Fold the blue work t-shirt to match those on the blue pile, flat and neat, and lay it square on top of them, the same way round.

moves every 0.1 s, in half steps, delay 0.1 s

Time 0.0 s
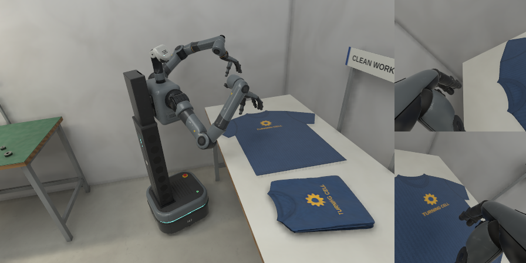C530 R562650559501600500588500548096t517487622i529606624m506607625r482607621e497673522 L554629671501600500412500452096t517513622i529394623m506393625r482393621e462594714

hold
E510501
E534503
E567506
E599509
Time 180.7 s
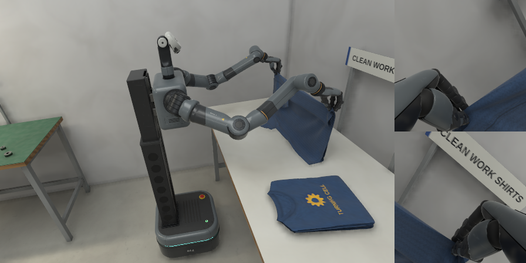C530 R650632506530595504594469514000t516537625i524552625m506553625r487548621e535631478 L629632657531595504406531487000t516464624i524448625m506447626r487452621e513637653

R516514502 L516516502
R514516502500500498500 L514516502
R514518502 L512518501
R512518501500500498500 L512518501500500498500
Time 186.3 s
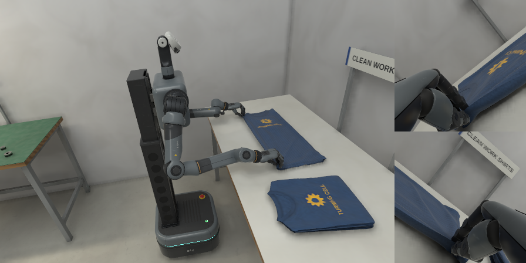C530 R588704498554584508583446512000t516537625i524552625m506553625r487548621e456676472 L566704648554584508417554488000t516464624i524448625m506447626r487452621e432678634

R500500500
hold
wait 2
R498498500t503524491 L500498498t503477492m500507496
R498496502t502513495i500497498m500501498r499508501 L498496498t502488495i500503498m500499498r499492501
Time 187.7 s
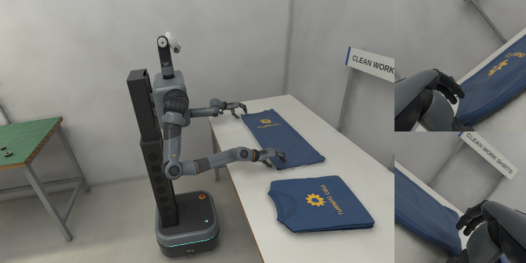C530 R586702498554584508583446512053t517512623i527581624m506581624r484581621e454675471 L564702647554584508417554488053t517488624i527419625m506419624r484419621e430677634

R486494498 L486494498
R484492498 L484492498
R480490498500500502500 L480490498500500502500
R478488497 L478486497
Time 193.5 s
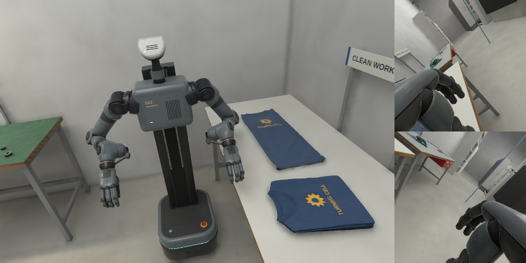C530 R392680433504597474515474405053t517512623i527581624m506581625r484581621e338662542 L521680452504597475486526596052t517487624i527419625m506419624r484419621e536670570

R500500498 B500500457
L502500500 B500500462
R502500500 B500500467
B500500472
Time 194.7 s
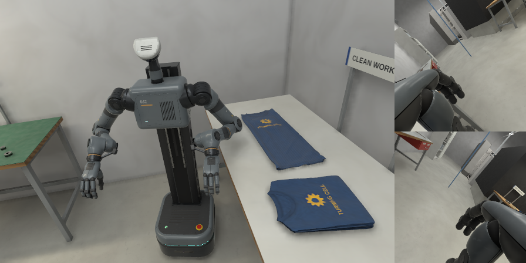C530 R368681449498597475494475403053t517512623i527581624m506581625r484581621e338662567 L497681441499597475506525597052t517487624i527419625m506419624r484419621e537670554

B452500501
B445500501
B440500501
B436500500
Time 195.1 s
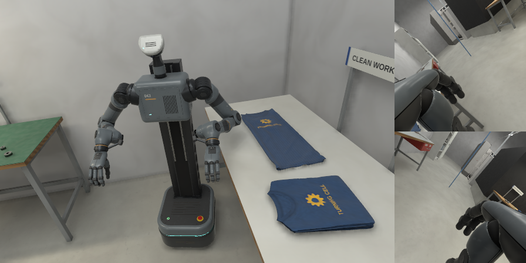C530 R370680469498597474494474404053t517512623i527581624m506581625r484581621e340662587 L500680462499597474506526597052t517487624i527419625m506419624r484419621e539670574

B435500500
B435500500
B438500501
B443500501
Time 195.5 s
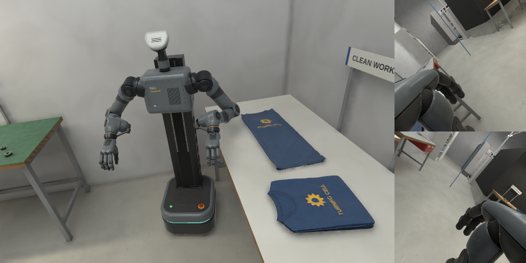C530 R372680498498597474494474404053t517512623i527581624m506581625r484581621e342662615 L502680490499597474506526596052t517487624i527419625m506419624r484419621e541670603

B450500500
B458500500
B468500500
B478500500
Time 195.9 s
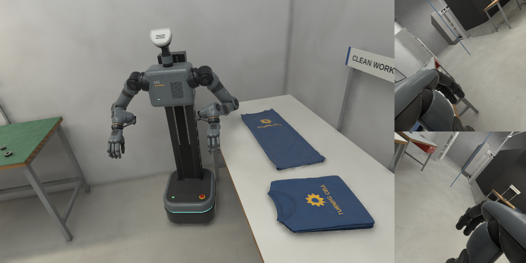C530 R374680521498597474494474404053t517512623i527581624m506581625r484581621e344662637 L504680513499597474505526596052t517487624i527419625m506419624r484419621e543670625

B489500500
B497500503
B501500510
B501500521
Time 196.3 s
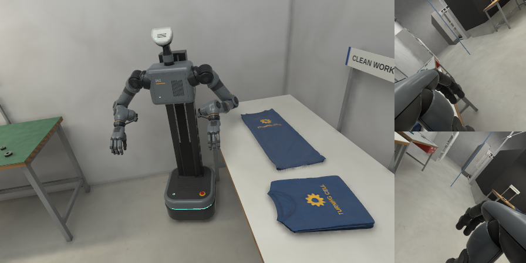C530 R375680527498597474495474404053t517512623i527581624m506581625r484581621e344662643 L505680519499597474505526596052t517487624i527419625m506419624r484419621e543670632

L502500502 B500500531
R502498502 B500500539
L502498502 B500500547
B500500554
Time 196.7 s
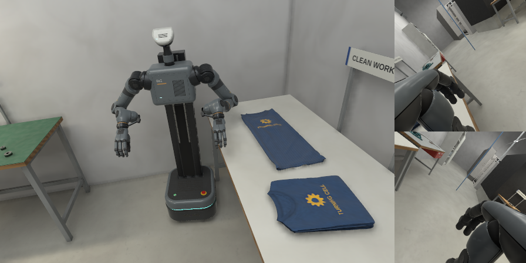C530 R385680520501597474503474403053t517512623i527581624m506581625r484581621e344662634 L515680524501597474497526597052t517487624i527419625m506419624r484419621e544670639

R502500498 B500500561
L502500502 B500500566
B500500571
B500500576
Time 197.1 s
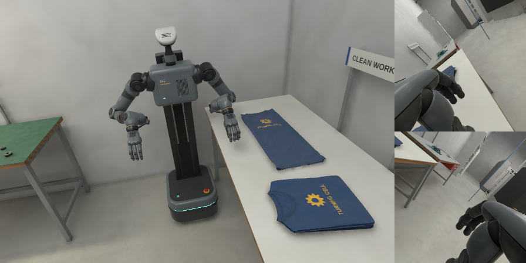C530 R407680510505597475520474406053t517512623i527581624m506581625r484581621e347662615 L534680538506597475480526595052t517487624i527419625m506419624r484419621e542670656

B500500579
B500500580
B500500581
B500500581
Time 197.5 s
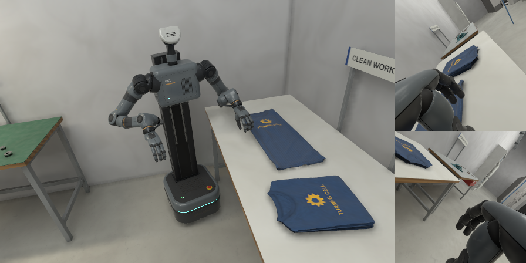C530 R438680504511597477542474413053t517512623i527581624m506581625r484581621e355662591 L555680560511597477458526587052t517487624i527419625m506419624r484419621e535670678

B500500579
B500500576
B500500572
B500500567
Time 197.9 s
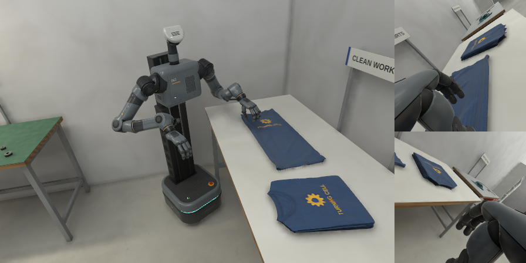C530 R470680505516597480561474425053t517512623i527581624m506581625r484581621e368662570 L571680588516597480438526575052t517487624i527419625m506419624r484419621e522670697

B500500561
B500500554
B500500547
L499500498 B500500538
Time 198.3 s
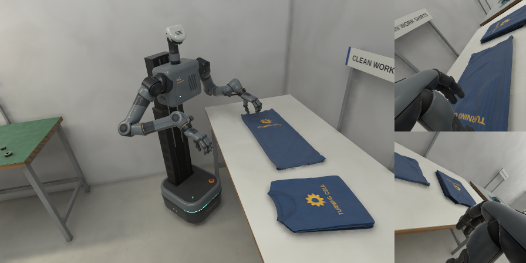C530 R495680511520597483574474438053t517512623i527581624m506581625r484581621e382662556 L578680612520597484425526562052t517487624i527419625m506419624r484419621e510670710

R497500500 B500500529
L500500497 B500500520
B500500511
R499500498
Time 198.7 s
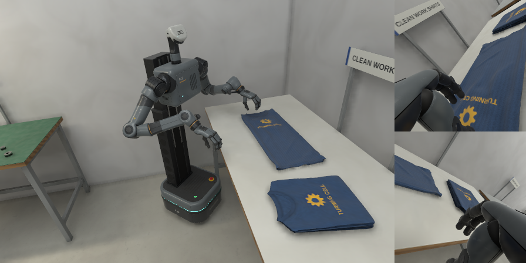C530 R507680516521597485580474446053t517512623i527581624m506581625r484581621e390662550 L579680624521597486420526554052t517487624i527419625m506419624r484419621e502670715

hold
hold
hold
hold
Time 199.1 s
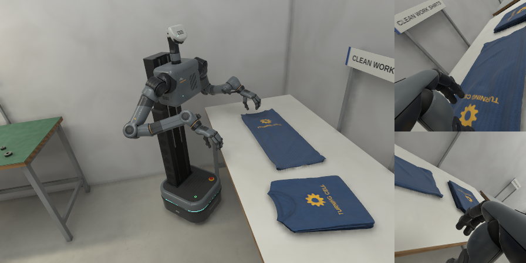C530 R507680517521597486580474446053t517512623i527581624m506581625r484581621e391662550 L579680625521597486420526554052t517487624i527419625m506419624r484419621e502670715

R511500509500504500500 L508500494501504502500
R521500517501506502500 L516500488501506502500
R529500521504508502500 L523500484503508500500
R532500524504510502500 L525502483503510500500
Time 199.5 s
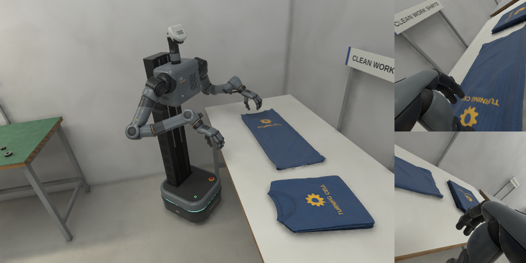C530 R510680519520597485579475444053t517512623i527581624m506581625r484581621e394664549 L582680623520597486421525556052t517487624i527419625m506419624r484419621e505670714

R534500527502510503500 L525500483502512503500
R537500528502512503500 L526500482502512503500
R542500532504512502500 L529502479503512500500
R544502535504512502500 L533502477504512502500
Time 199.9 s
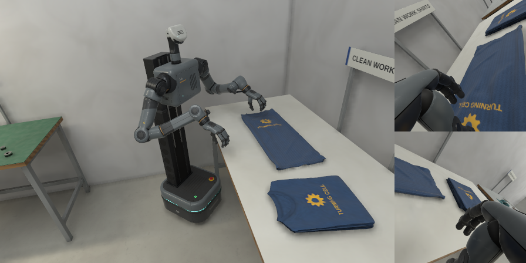C530 R518680525517598486574478436053t517512623i527581624m506581625r484581621e405670548 L587680619518598487426522564052t517487624i527419625m506419624r484419621e514669712

R544504535504512502500 L532504475504514502500
R546504534504514502500 L533504474504514502500
R547504535504514502500 L533504474502514503500
R549504539504514502500e575512509 L536506475502514503500
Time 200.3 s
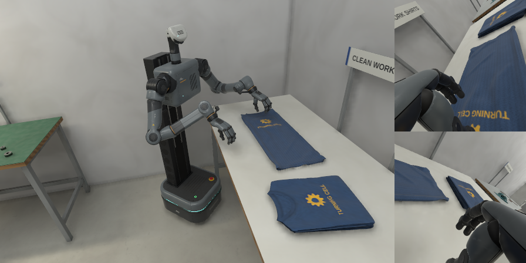C530 R528681532514598488567481428053t517512623i527581624m506581625r484581621e420676550 L595681613514598488433518572052t517487624i527419625m506419624r484419621e524667709

R550506540504516502500e576508510 L538508474504516502500
R552508539505516504500 L538508471504516502500
R552510539505516504500 L538508471504516502500
R552510539504516502500 L538512471504516502500
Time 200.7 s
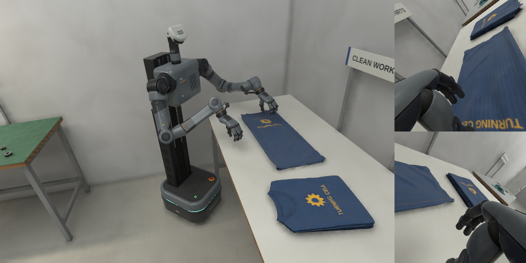C530 R539683541511599490558485420053t517512623i527581624m506581625r484581621e437678553 L603683607511599490442514580052t517487624i527419625m506419624r484419621e535664704

R552512542504516502500 L538512471504518502500
R553512541504516502500 L537512469504518502500
R553514541504516502500 L540512470504516502500
R553514541505516504500 L540514470504516502500
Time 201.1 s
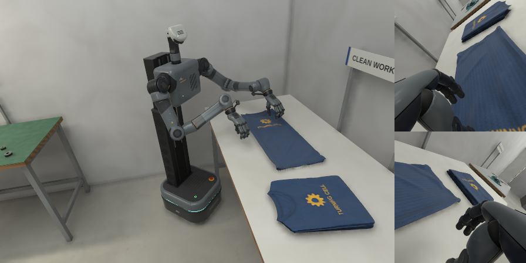C530 R551686550508599491547489412053t517512623i527581624m506581625r484581621e453678559 L611686600507599492453510588052t517487624i527419625m506419624r484419621e544660697

R552516539505514504500e560482529 L538516471504516502500
R550518540504514502500e556480524 L536518472504516502500
R549518539504516502500e555474512 L536520472502514503500
R548520537504516502500e557468501 L534520471504514502500
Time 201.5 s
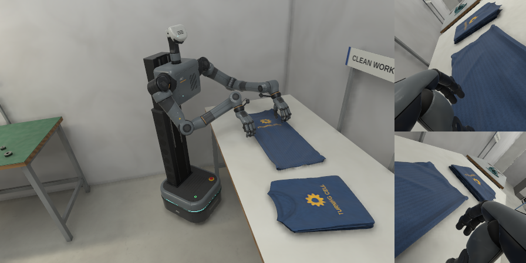C530 R562690559504600494537493407053t517512623i527581624m506581625r484581621e466674566 L620690594504600495464506593052t517487624i527419625m506419624r484419621e552656687

R548520537504514502500e557462497 L535518473503514500500
R545520537506514501500e555460498 L533520474504514502500
R543520533506514501500e553458502 L534520476504514502500
R542520532504512502500e550456509 L532520475503514500500
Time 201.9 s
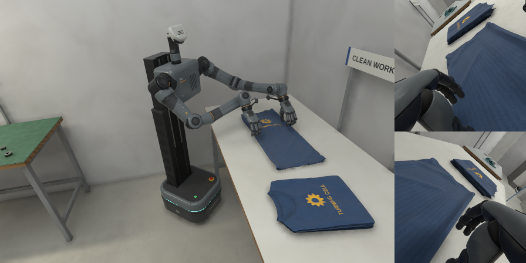C530 R573694567502600497525497403053t517512623i527581624m506581625r484581621e479666566 L627694588502600498474503597052t517487624i527419625m506419624r484419621e557652676

R541518530504510502500e548456515 L528520478503512500500
R537518528503510500500e542460522 L525518480503510500500
R527518520503508500500e531470520 L520518483503508500500
R516516513503506500500e519478513 L513516491503506500500
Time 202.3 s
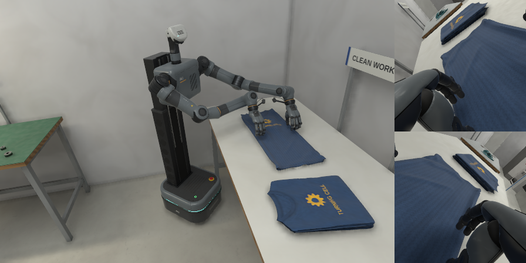C530 R581699574500600499517499401053t517512623i527581624m506581625r484581621e490656570 L634699583500600500483500599052t517487624i527419625m506419624r484419621e561646663

R507516507e511488505 L505514497
R502514503e503496498 L502512499
L501508502
hold
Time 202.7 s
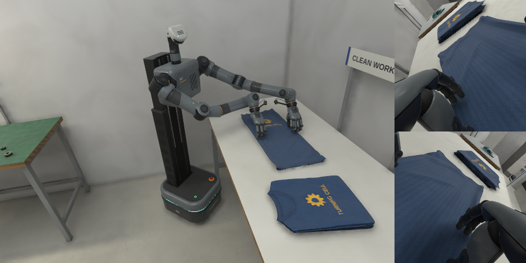C530 R583702575500600500515500401053t517512623i527581624m506581625r484581621e493653572 L635702583500600501485499599052t517487624i527419625m506419624r484419621e562644657

hold
hold
R500502500 L497502500
R500506500e503496493 L497504500
R500508503e503494490 L497506500
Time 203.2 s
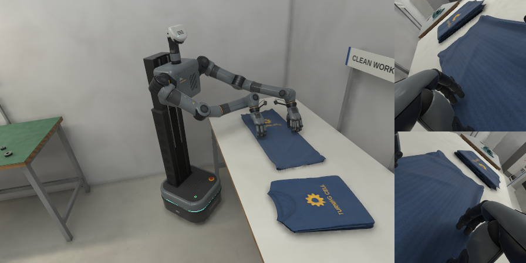C530 R583703575500600500515500401053t517512623i527581624m506581625r484581621e493653572 L635703583500600501485499599052t517487624i527419625m506419624r484419621e561644657

R500506500e503494493 L497506500
R500506500e501494494 L496506498498500501500
R500506500e503494493 L497504500
hold
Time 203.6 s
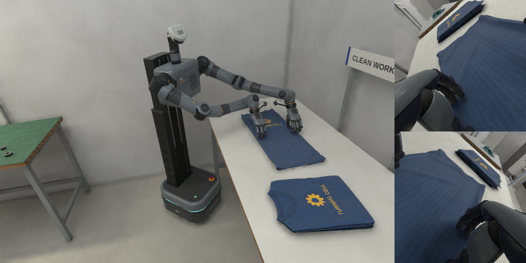C530 R583704575500600500515500401053t517512623i527581624m506581625r484581621e493651570 L634704582500600500485500599052t517487624i527419625m506419624r484419621e561644657

R500500500
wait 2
R499504498 L499504498
R499506498e501498494 L499510498
Re501496494
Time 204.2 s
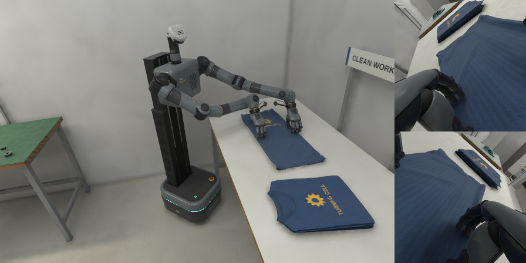C530 R583705575500600500515500401053t517512623i527581624m506581625r484581621e494651569 L634705583500600500485500599052t517487624i527419625m506419624r484419621e561645657

R500502500
hold
hold
hold
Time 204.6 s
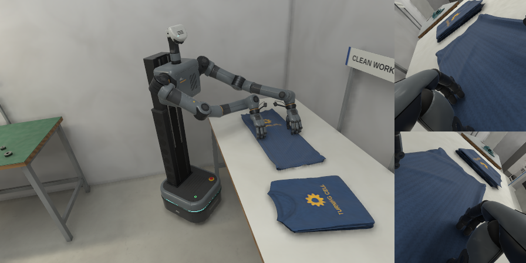C530 R583705575500600500515500401053t517512623i527581624m506581625r484581621e494651569 L634705582500600500485500599052t517487624i527419625m506419624r484419621e561645656

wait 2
R498502501e503496493 L500502500
Re503494493
hold
L498500501
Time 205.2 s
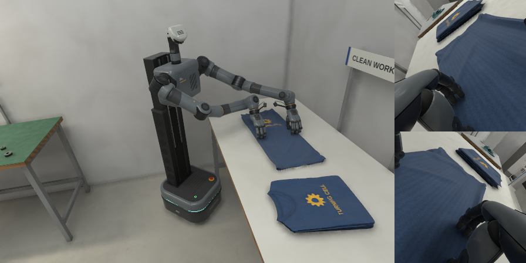C530 R583706575500600500515500401053t517512623i527581624m506581625r484581621e494650568 L634706582500600500485500599052t517487624i527419625m506419624r484419621e561645656

L498500501
L500500500
hold
R500500500 L500500500
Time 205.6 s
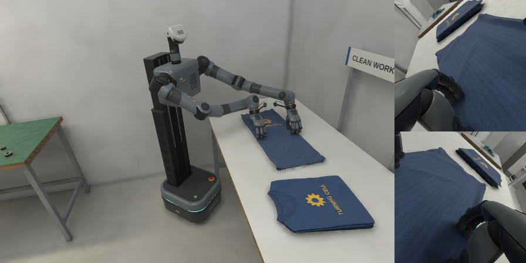C530 R583706575500600500515500401053t517512623i527581624m506581625r484581621e494650568 L634706582500600500485500599052t517487624i527419625m506419624r484419621e561645656

R500502500
R500502500e503496493 L500502500
Re503494493
hold
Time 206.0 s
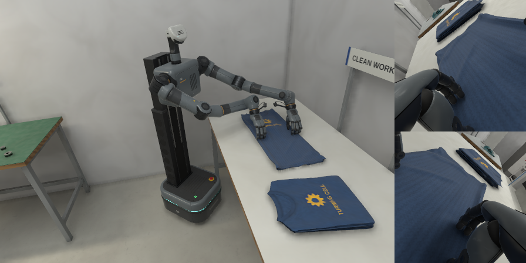C530 R583706575500600500515500401053t517512623i527581624m506581625r484581621e495650568 L634706582500600500485500599052t517487624i527419625m506419624r484419621e561645656

hold
L498500501
L500500500
hold
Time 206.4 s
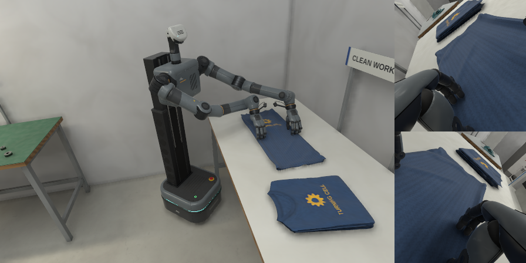C530 R583706575500600500515500401053t517512623i527581624m506581625r484581621e495649567 L634706582500600500485500599052t517487624i527419625m506419624r484419621e561645656

hold
hold
R500502500 L500502500
R500504500e503494493
L499502498
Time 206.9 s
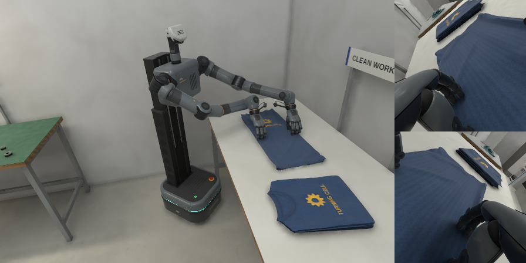C530 R583706575500600500515500401053t517512623i527581624m506581625r484581621e495649567 L634706582500600500485500599052t517487624i527419625m506419624r484419621e561645656

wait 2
R500502500 L500502500m500500501
L500504500
Re501496494
R500502500
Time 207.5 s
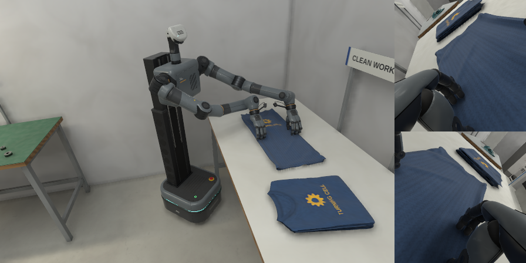C530 R583706575500600500515500401053t517512623i527581624m506581625r484581621e495648567 L634706582500600500485500599052t517487624i527419624m506419625r484419621e561645656

hold
L500504500500502500500
Lt499500500i500500501
hold
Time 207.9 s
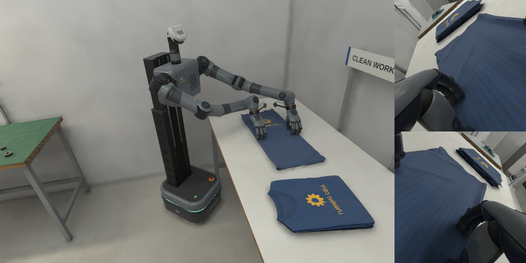C530 R583706575500600500515500401053t517512623i527581624m506581625r484581621e495648566 L634706582500600499486501599052t517488624i527419625m506419625r484419621e561645656

Lm500499500
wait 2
R502504499
Li500499499m500499500
hold
Lt501500500
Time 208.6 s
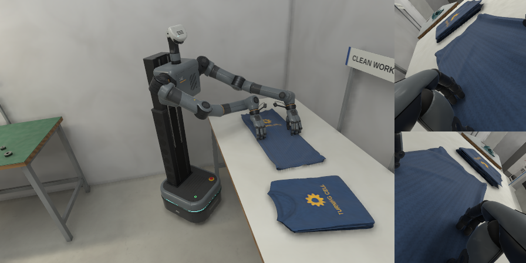C530 R583707575500600500515500401053t517512623i527581624m506581624r484581621e495648566 L634706582500600499486501599052t516488624i527419625m506419625r484419621e561645656

Rt500501501 Li500499500
hold
R500504500e502494496
Rr500500501e504492495 L500504503
hold
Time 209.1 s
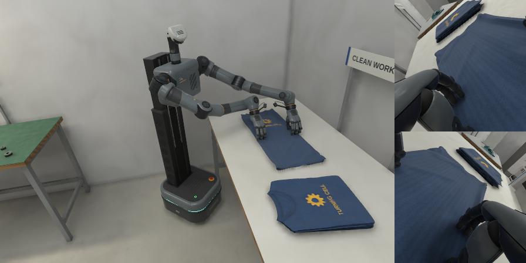C530 R583707575500600500515500401052t517513624i527581624m506581624r484581621e496647566 L634706582500600500486500599052t517487624i527419625m506419624r484419621e561645656

R500504500
Lt500501500
Rr500500499
R501504502t500504499i500495500m500495500r500495499 Lt500495500i500505500m500505500r500505500
R501504504 L501502504
R499504506t500505500i500495500m500495500r500495500e505492497 L500502507i500505500m500505500r500505500
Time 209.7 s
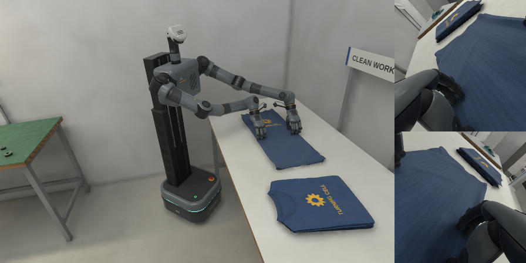C530 R583707575500600500515500401048t517514624i526579625m506579624r485578621e496647566 L634706582500600500486500599049t517486624i526421625m506421624r485421621e561645656

R499502506t500504500i500495500m500495500r500495500e505490494 L499504508t500496500i500505500m500505500r500505500
R499502506t500504500i500495500m500495500e505492497 L497504507t500496500i500505500m500505500r500505500
R499502506t500504500i500495500m500495500r500496500e505492497 L500504507t500496500i500505500m500505500r500505500
R499504506t500504500i500495500m500495500r500496500e505492497 L500504507t500496500i500505500m500505500r500505500
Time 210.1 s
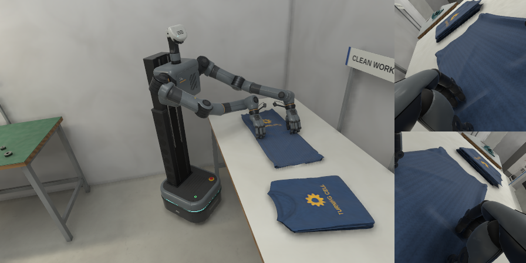C530 R583707577500600500515500401038t517519623i526573625m506573624r485573621e497645565 L633706584500600500486500599038t517481624i526427625m506427624r485427621e561646658

R499504506t500504500i500495500m500495500r500496500e504492499 L499502508t500496500i500505500m500505500r500505500
R500502507500500500500t500504500i500495500m500495500r500496500e504492499 L499504508t500496500i500505500m500505500r500505500
R500504507t500504500i500495500m500495500r500496500e504492499 L500504507t500496500i500505500m500505500r500505500
R499504506t500504500i500495500m500495500r500496500e504492499 L500502507t500496500i500505500m500505500r500505500
